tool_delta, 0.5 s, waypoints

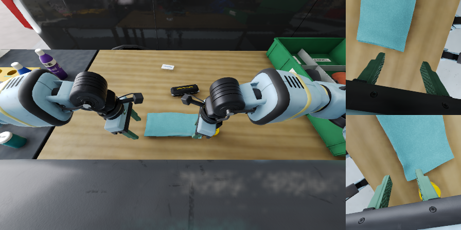R 91 431 204, -17 98 6, 26 -2 97, 44. L -139 420 209, 28 96 2, 2 1 -100, 66. Base. Head 0 58. Camera 518, 0 85 53, 100 0 0

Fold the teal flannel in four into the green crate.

R527509496496497539503 L466440467501507493511 B500500500
